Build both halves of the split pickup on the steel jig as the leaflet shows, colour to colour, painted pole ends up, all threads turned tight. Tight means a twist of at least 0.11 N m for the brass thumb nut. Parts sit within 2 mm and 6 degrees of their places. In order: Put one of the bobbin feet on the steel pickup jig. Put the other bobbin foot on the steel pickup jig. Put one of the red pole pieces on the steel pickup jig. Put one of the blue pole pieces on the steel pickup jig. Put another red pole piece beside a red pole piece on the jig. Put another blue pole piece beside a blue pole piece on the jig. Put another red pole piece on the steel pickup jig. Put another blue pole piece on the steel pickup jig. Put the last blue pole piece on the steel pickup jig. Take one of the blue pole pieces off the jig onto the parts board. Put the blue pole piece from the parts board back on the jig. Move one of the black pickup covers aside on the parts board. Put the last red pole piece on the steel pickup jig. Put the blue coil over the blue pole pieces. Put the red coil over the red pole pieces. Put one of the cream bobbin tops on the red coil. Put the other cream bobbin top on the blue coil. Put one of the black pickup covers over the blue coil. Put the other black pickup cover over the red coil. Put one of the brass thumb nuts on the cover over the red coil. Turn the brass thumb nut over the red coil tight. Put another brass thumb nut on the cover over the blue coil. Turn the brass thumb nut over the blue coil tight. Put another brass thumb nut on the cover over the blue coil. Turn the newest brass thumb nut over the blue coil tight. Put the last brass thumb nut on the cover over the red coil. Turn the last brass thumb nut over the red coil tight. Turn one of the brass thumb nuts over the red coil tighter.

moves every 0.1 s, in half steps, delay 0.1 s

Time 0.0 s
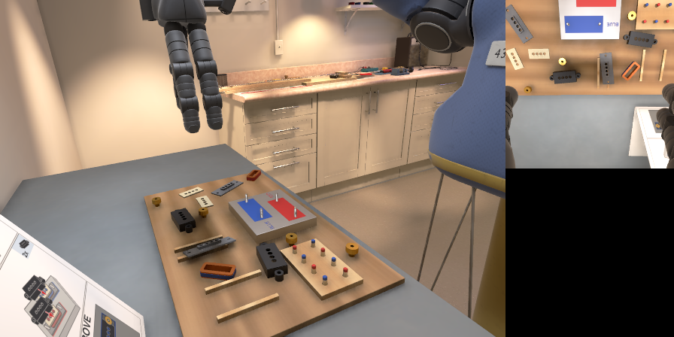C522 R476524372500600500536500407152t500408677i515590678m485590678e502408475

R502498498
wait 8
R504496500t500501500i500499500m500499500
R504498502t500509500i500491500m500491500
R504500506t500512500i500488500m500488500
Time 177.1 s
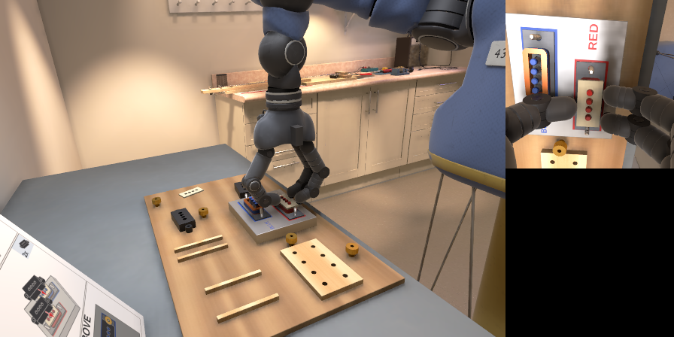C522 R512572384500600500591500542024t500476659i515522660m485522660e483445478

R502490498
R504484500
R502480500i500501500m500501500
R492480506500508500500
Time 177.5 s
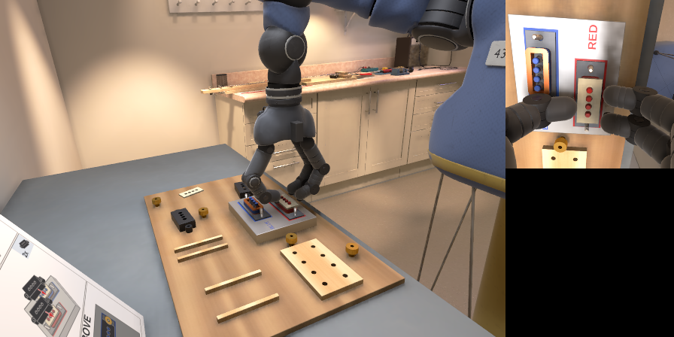C522 R512570384500600500591500542024t500476659i515522660m485522660e484443479

R477482517500518500500
R457486532500532500500
R440490543500546500500e521514575
R423492555500558500500e526518581
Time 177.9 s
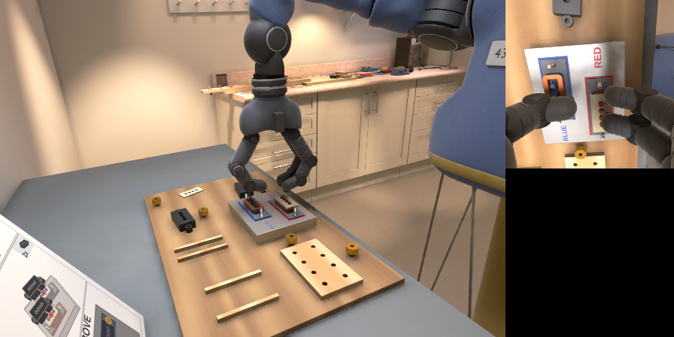C522 R505567389500600500597500525025t500476659i515523661m485523660e486444487

R413494562500566500500e528524583
R409500564500568502500e527528577
R407504566502570502500e523530567
R411510564502568502500e521528559
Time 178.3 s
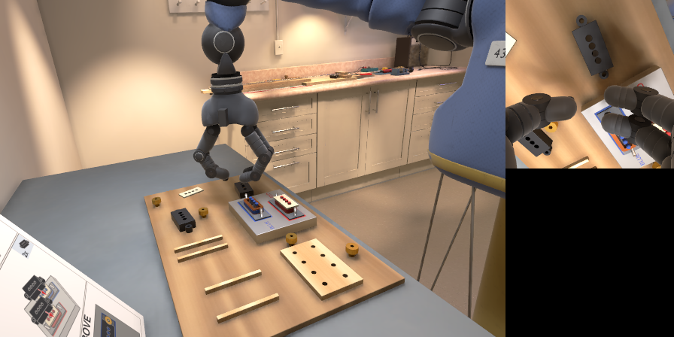C522 R485567403500600499597499475025t500476659i515523661m485523660e492448504

R415514562502564502500
R426518553502556502500
R440522541500546502500
R459526528500530502500
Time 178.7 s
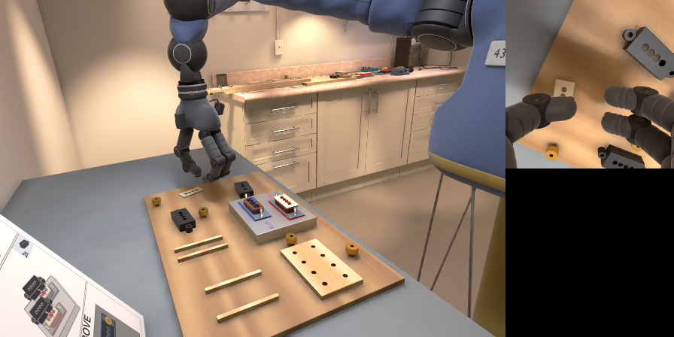C522 R467571416501600500576499434025t500476659i515523661m485523660e496454514

R477526515502518502500
R492520506
R500510500
R504502498500500502500
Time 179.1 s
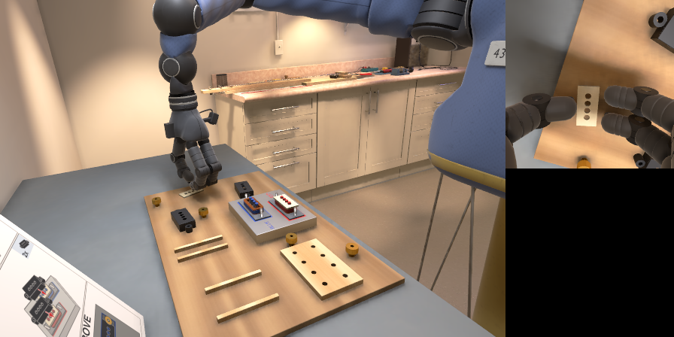C522 R462577419501600500567500426025t500476659i515523661m485523660e496459516

hold
R502498500
hold
hold
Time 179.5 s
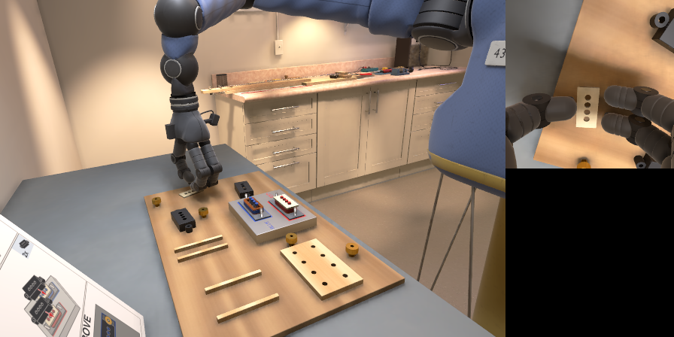C522 R462577419500600500567500426025t500476659i515523661m485523660e496459517

R502500498e500498498
R504506498
R502508498
R502508498
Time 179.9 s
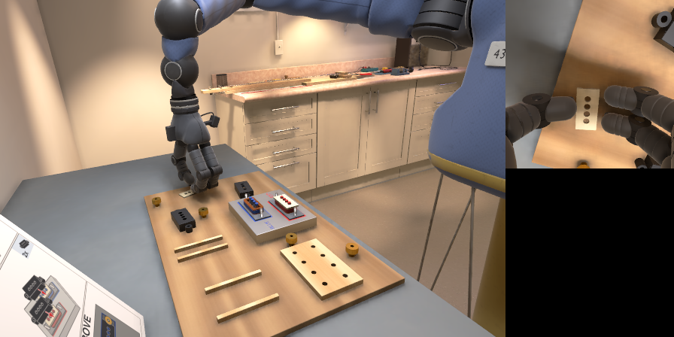C522 R462578419500600500567500426025t500476659i515523661m485523660e496459516

R502508498
R504506498
R504504498
hold
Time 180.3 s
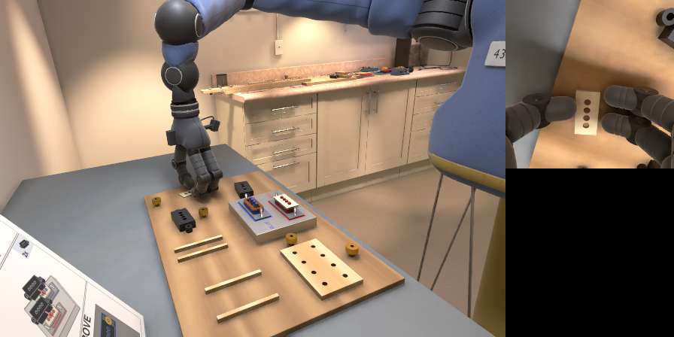C522 R462580419500600500567500426025t500476659i515523661m485523660e495460516

hold
Rt500506500i500495500m500495500
hold
Ri500495500m500495500
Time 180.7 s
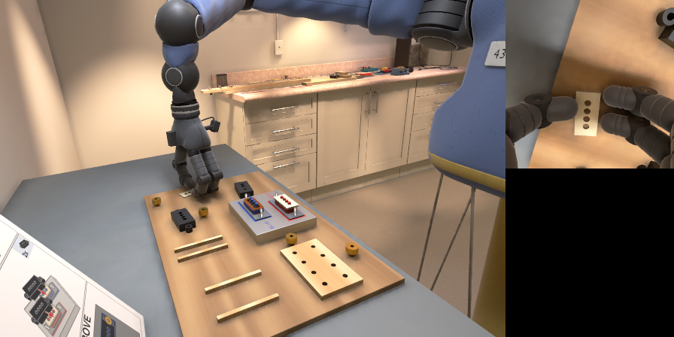C522 R462581419500600500567500426020t500479659i515521660m485521660e495460516

Rt500498500i500499500m500499500
R502498500t500500498i500498498m500498498
Rt500503497i500497498m500497498
Rt500504498i500496499m500496499
Rt500505498i500496499m500496499
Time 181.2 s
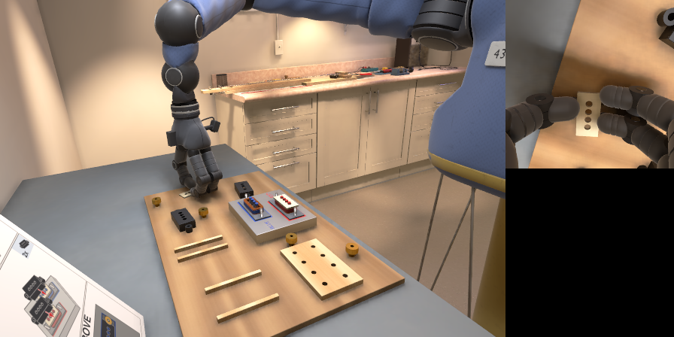C522 R462581419500600500567500426018t500478658i515519660m485519660e495460516

hold
Rt500506497i500496498m500496498
hold
R502494498
R502488498
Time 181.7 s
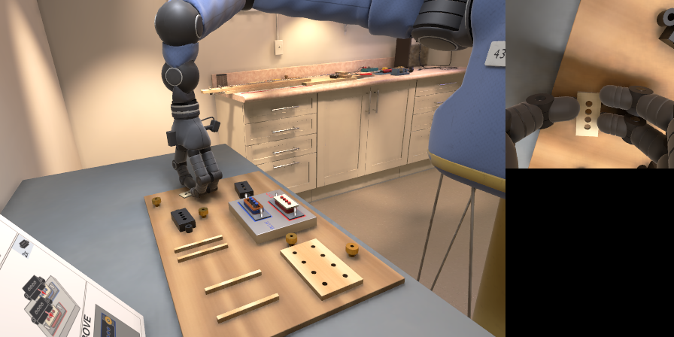C522 R462581419500600500567500426017t500479659i515519660m485519660e495460516

R506478496500498500500
R512466491500490500500
R525460477500476500500
R544458458500454500500e495470478
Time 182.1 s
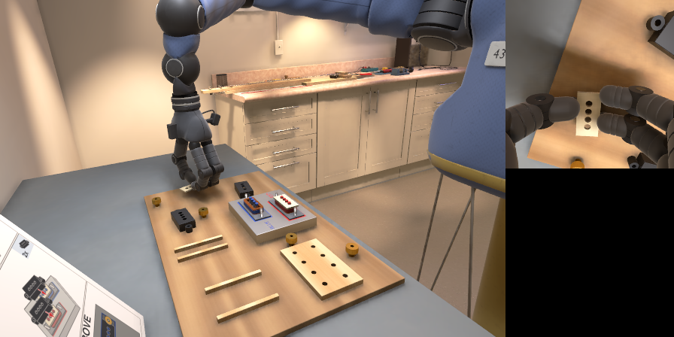C522 R464576418500600500571500430017t500479659i515519660m485519660e496458516

R561464443502436500500e488464463
R571472431502426500500e480470451
R575480427500420500500e479476443
R577486429500420500500e479476441
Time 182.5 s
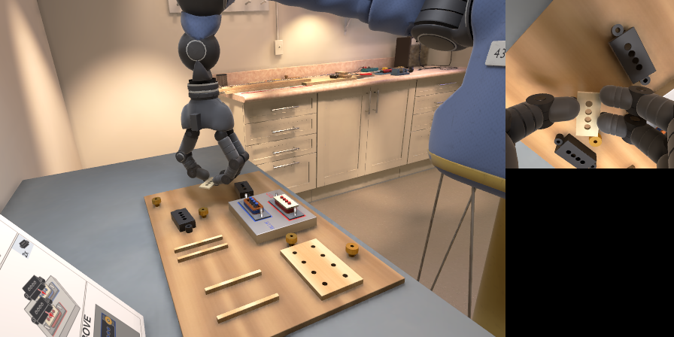C522 R477569405499600500596501473017t500479659i515519660m485519660e493451508

R573492433500424498500e479480441
R563496441500434498500e480488447
R552502452500446498500e482496455
R538504466498462498500e489498469
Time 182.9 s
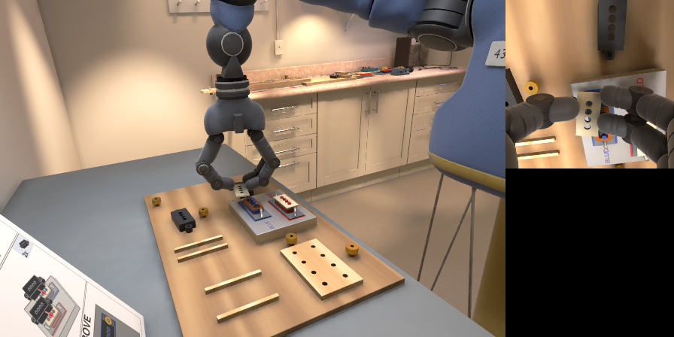C522 R492568391499600501596500527017t500479659i515519660m485519660e488445493

R525506477498476500500e493502482
R513506489500490500500e492512496
R504504496e496512504
R502502500498500498500e502508508
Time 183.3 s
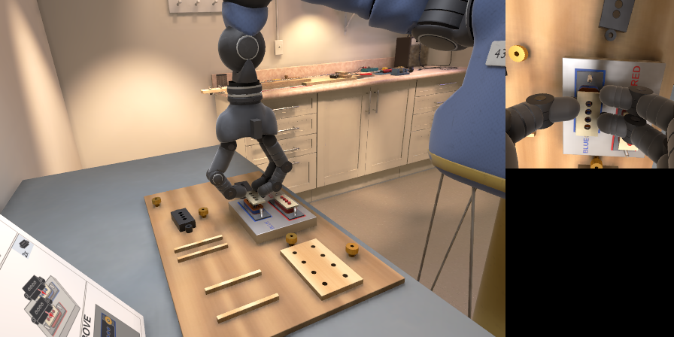C522 R496570387500600500591500542017t500479659i515519660m485519660e486445487

Re502506508
hold
hold
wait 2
R502500500500498502500
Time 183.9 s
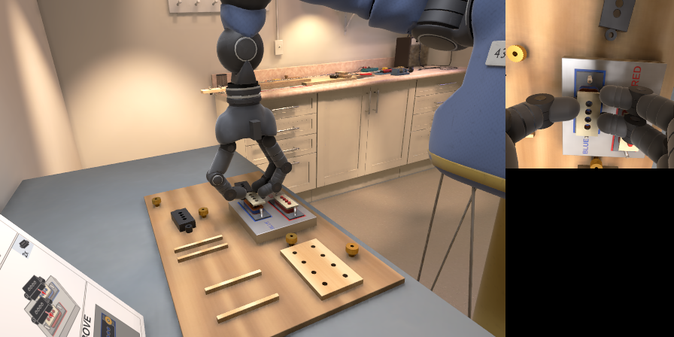C522 R496570387501600500591500542017t500479659i515519660m485519660e486445487

hold
R502502498
R502502498
R502504498
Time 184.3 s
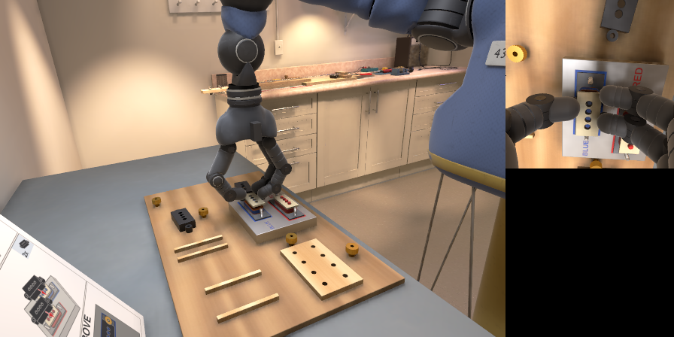C522 R496571387500600500591500542017t500479659i515519660m485519660e486445487

hold
R504502500
R504502500
R502502498
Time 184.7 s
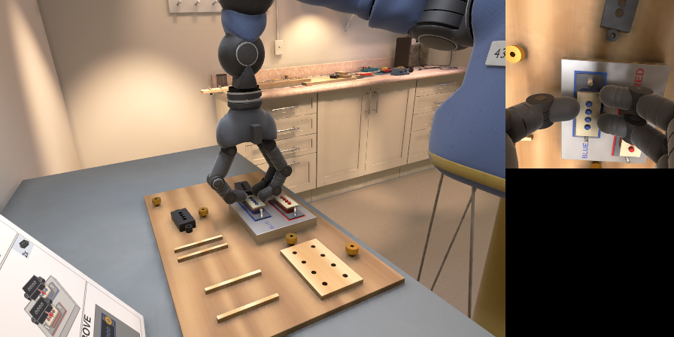C522 R496572388500600500591500542017t500479659i515519660m485519660e485446487

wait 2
Rt500505498
Rt500502499i500498499m500498499
Rt500499500i500501500m500501500
Rt500498500i500502500m500502500
Rt500497500i500503500m500503500
Ri500503500m500503500
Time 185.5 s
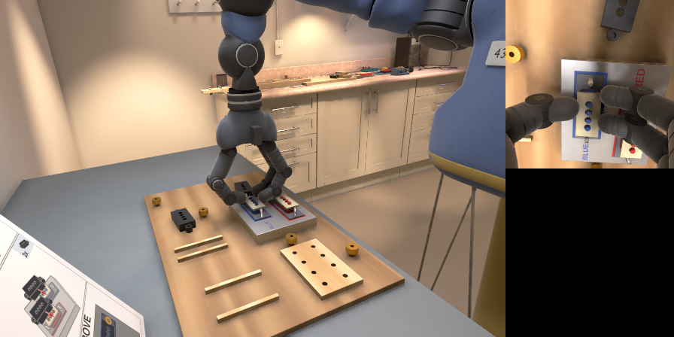C522 R496572387500600500591500542020t500477659i515520660m485520660e485446487

Rt500499500
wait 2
R502494500
R502490500
R504484498
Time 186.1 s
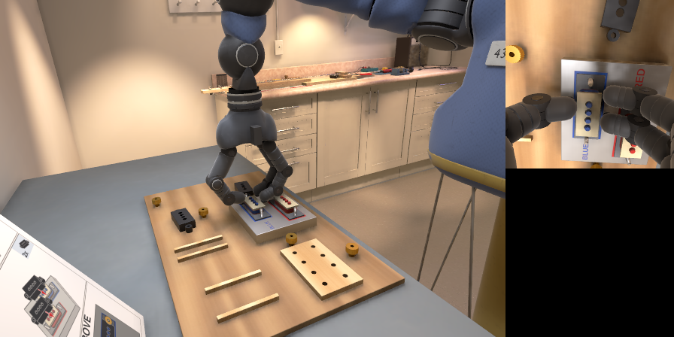C522 R496572388500600500591500542024t500476659i515522660m485522660e485446487

R504480500t500499500i500502500m500502500
R501478512500502500500t500497500i500504500m500504500
R497478530500506500500
R491482560500510500500
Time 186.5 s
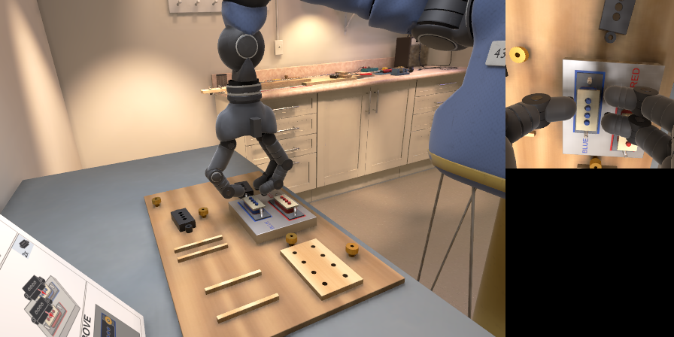C522 R496569389500600500591500542026t500475659i515524660m485524660e487445489

R486492585502514500500e538512596
R486504591502514500500t500499500
R488514582502512500500
R491524558502510500500
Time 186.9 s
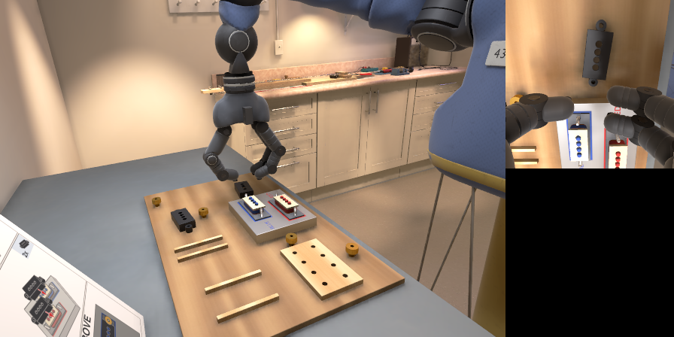C522 R493567405500600500594500533031t500473659i515526660m485526660e494447507

R497528532502506500500
R499522512
R502512502
hold
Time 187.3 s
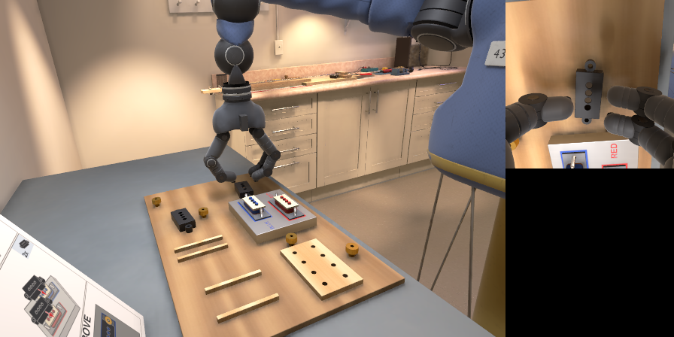C522 R491573414500600500596500529031t500472659i515526660m485526660e497453515

hold
hold
hold
R502500498
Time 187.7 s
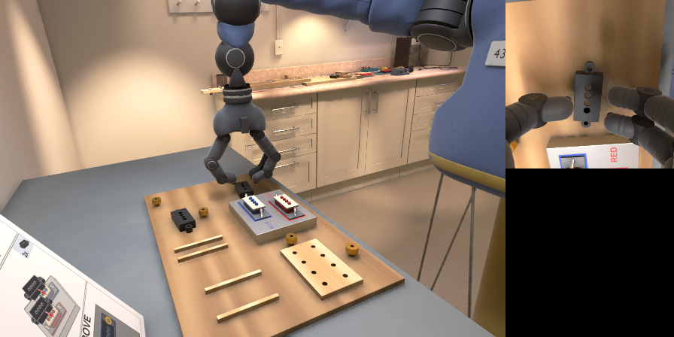C522 R491574414500600500596500529031t500472659i515526660m485526660e497454516

R502504498e502500506
R502506498
R502508498
R502510500
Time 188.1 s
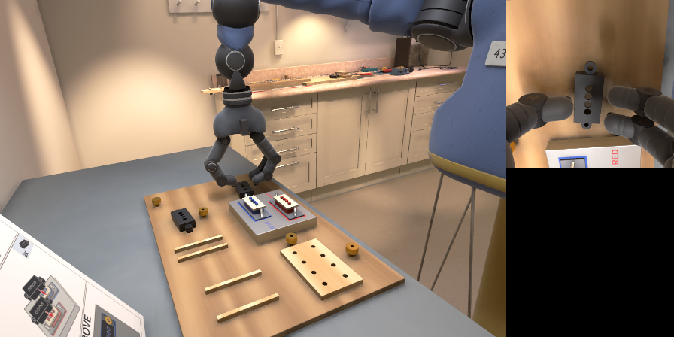C522 R491575414500600500596500529031t500472659i515526660m485526660e496453515

R502508500
R502504500
R504500498
hold
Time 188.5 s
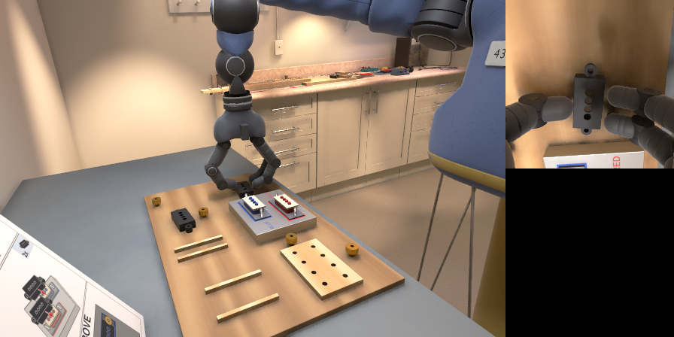C522 R491577414500600500596500529031t500472659i515526660m485526660e496454515

hold
Rt500506500i500495500m500495500
hold
Ri500495500m500495500
Rt500499500i500498500m500498500
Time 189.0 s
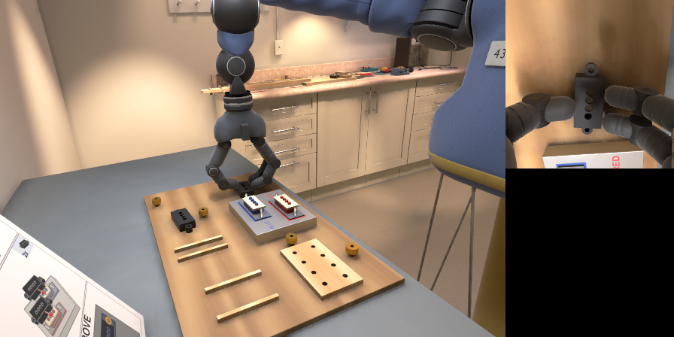C522 R491577414500600500596500529024t500476659i515523660m485523660e496454515

Rt500500499i500498499m500498499
Rt500502498i500497498m500497498
hold
Rt500505498i500496499m500496499
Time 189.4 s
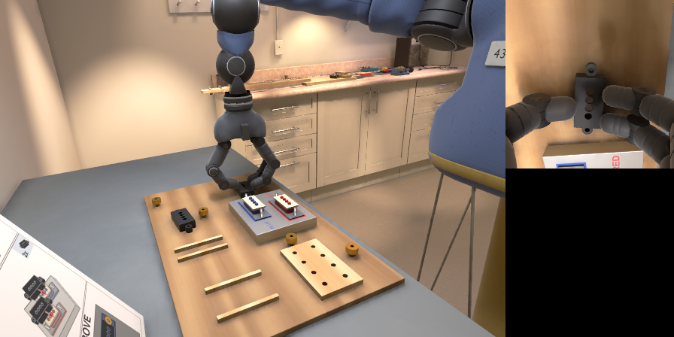C522 R491577414500600500596500529023t500476659i515521660m485521660e496454515

Ri500496499m500496499
hold
Rt500506497
hold
R502490500
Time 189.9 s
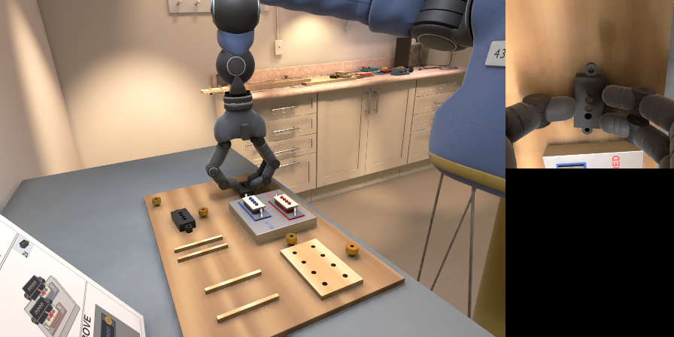C522 R491577414500600500596500529023t500476659i515521661m485521660e496454515

R502482498
R504470494
R505462484500498500500
R510454462500494500500
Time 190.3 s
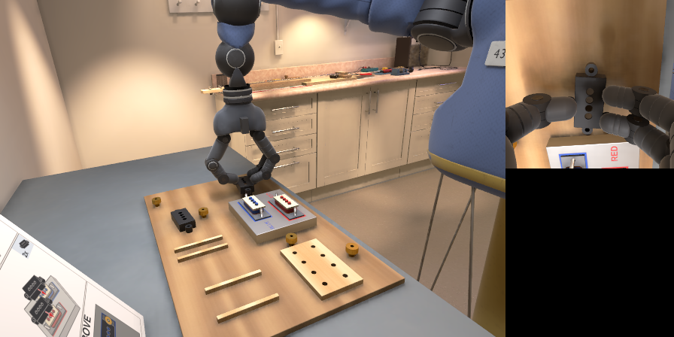C522 R491573414500600500596500529023t500476659i515521661m485521661e497453515

R515454439500492500500e484460449
R518464417500490500500
R520476409500488500500
R520488417500488500500
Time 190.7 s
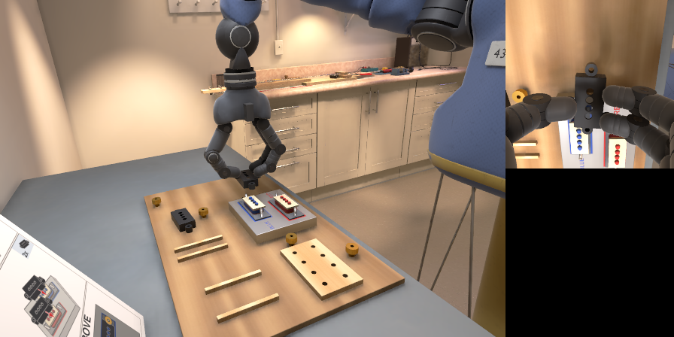C522 R494565399500600500593500536023t500476659i515521661m485521661e493445503

R515496433500490500500e475492435
R512504452498494500500e484496455
R509508468498496500500
R507508486
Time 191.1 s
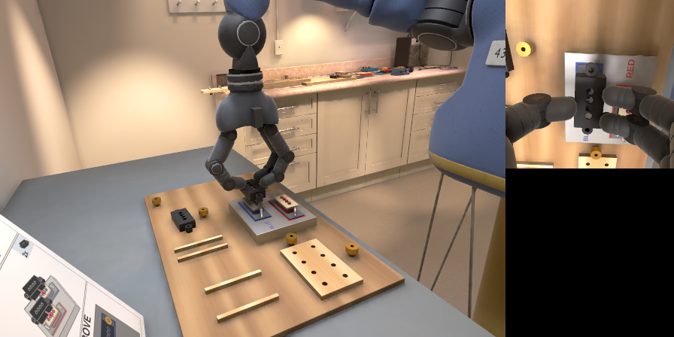C522 R497565386500600500591500541023t500476659i515521661m485521661e487441487

R504506496
R502502500
hold
hold
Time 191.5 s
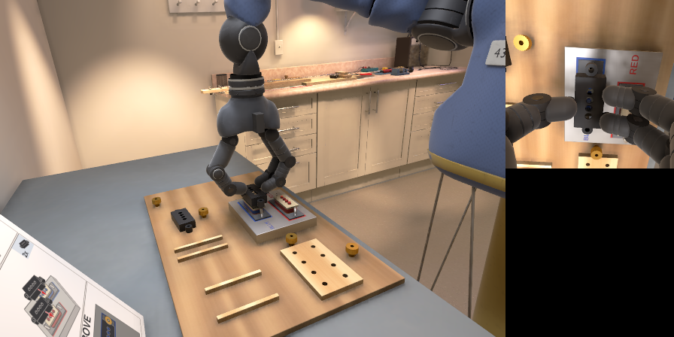C522 R497566385500600500591500542023t500476659i515521661m485521661e486442485

hold
R502498498
hold
R502500498
R502502498
R504502498
R504502498
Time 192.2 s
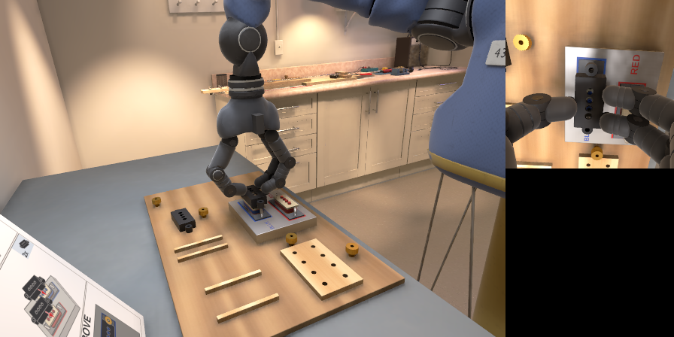C522 R497567385500600500591500542023t500476659i515521661m485521661e486443484

R502502498
R502502498
R502502498
R502502500
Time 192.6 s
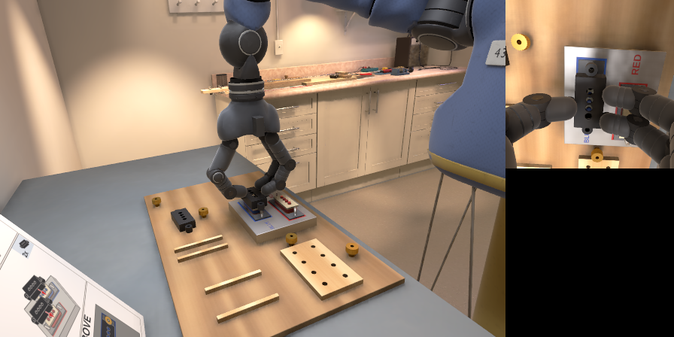C522 R497568385500600500591500542023t500476659i515521661m485521661e485443484

R502506500
R504508498
R502506498
hold
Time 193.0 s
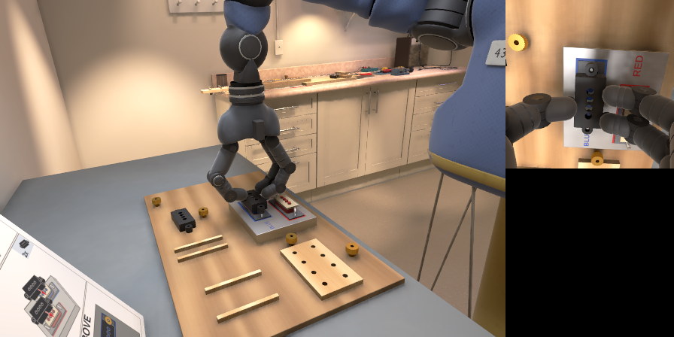C522 R497570385500600500591500542023t500476659i515521661m485521661e485444484

R504500500
R504502498
R502502498
R502502498
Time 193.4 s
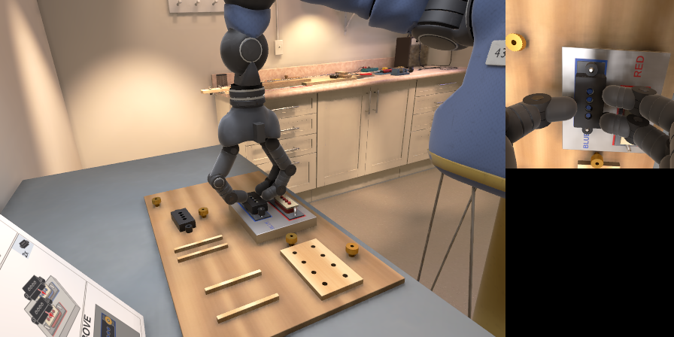C522 R497571385500600500591500542023t500476659i515521661m485521661e484445484

hold
R502498500
hold
hold
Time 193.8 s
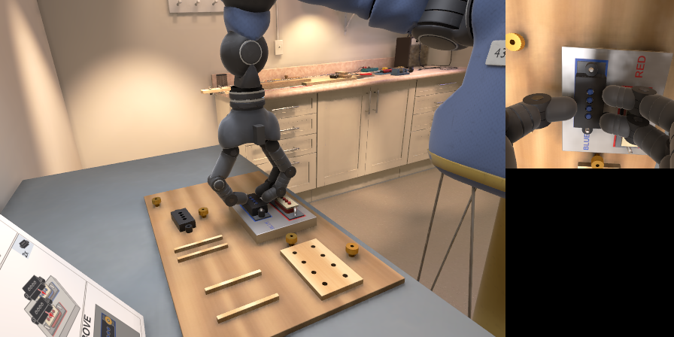C522 R497571385500600500591500542023t500476659i515521661m485521661e484446484

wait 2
Rt500504498m500497498
Rt500501500i500499500m500499500
Rt500499500i500501500m500501500
Rt500497500i500503500m500503500
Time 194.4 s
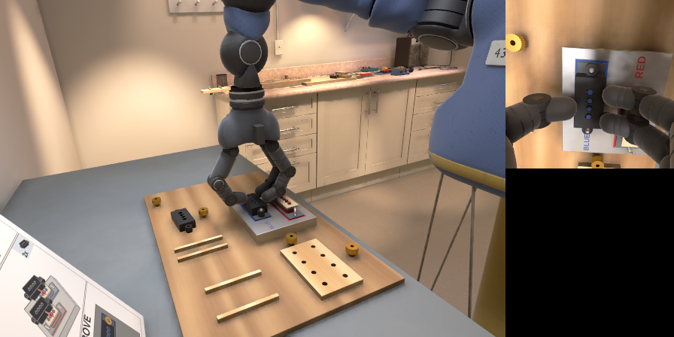C522 R497571385500600500591500542023t500476659i515521661m485521661e484446484

Ri500504500
Rm500503500
hold
hold
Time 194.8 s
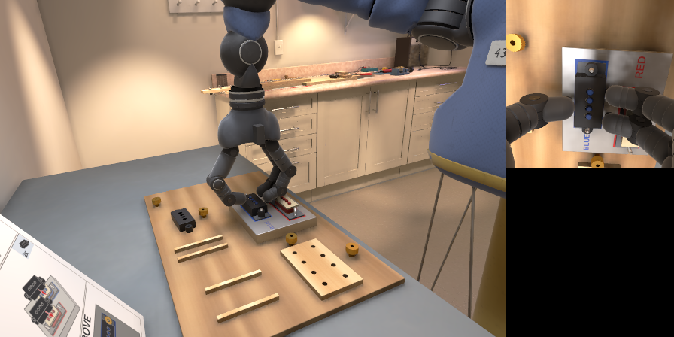C522 R497571385500600500591500542029t500473659i515525661m485525661e484446484

hold
R502492498t500501500i500500499
R502488498
R504482498
R500480500t500499500i500501500m500501499
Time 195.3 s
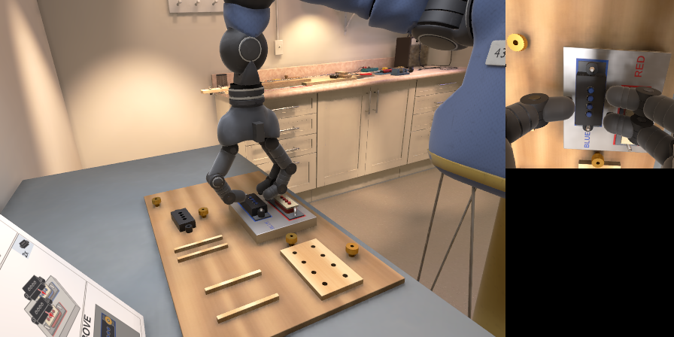C522 R497570385500600500591500542029t500474659i515525660m485525661e485445484

R482476499506498502500
R460476498512496505500e501474470
R432482495520496509500t500499500e503446434
R406488496525494513500e504432406
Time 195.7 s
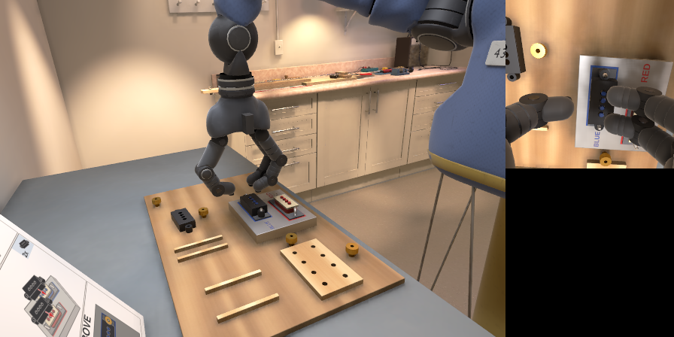C522 R490566385498600506590500544031t500473659i515526660m485526660e485441481

R388492495529492515500e499450392
R386500497531492517500e495470386
R398510499527494517500e503466380
R416514500523494515500e503476394
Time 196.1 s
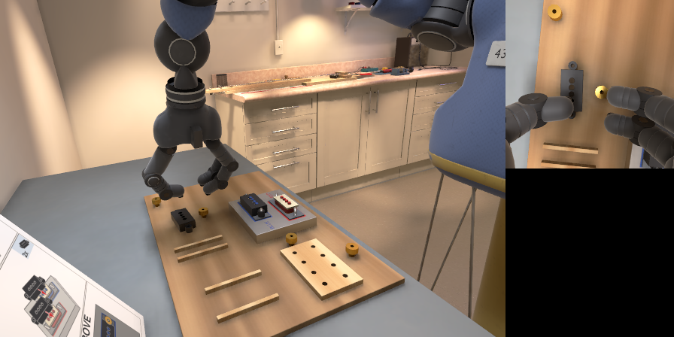C522 R466566385487596526588499548031t500472659i515526660m485526660e485430459

R444518499515496513500e495502428
R468522499510498508500
R486518499504498506500
R498510500
